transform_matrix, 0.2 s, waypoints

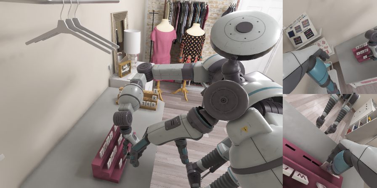R 588 31 87, 38 8 -92, -91 22 -35, 1, tips 22 47 153, 30 68 155, 5 68 154. L 459 380 495, -1 -1 -100, -100 1 1, 119, tips 21 14 152, 30 -130 154, 6 -130 154. Base. Camera 529 699 894, -1 -87 -50, -100 -2 5
right matrix: -0.171 -0.911 0.376 0.588 -0.972 0.218 0.084 0.031 -0.158 -0.351 -0.923 0.087; gripper: 0.001; thumb: 0.022 0.047 0.153; index: 0.030 0.068 0.155; middle: 0.005 0.068 0.154
left matrix: -0.007 -1.000 -0.008 0.459 -1.000 0.007 -0.005 0.380 0.005 0.008 -1.000 0.495; gripper: 0.119; thumb: 0.021 0.014 0.152; index: 0.030 -0.130 0.154; middle: 0.006 -0.130 0.154
base: 0.000 0.000 0.000

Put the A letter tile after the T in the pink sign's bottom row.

right matrix: -0.162 -0.938 0.306 0.590 -0.974 0.202 0.106 0.029 -0.161 -0.281 -0.946 0.088; gripper: 0.000; thumb: 0.025 0.060 0.149; index: 0.030 0.059 0.151; middle: 0.006 0.063 0.152
left thumb: 0.021 0.013 0.152
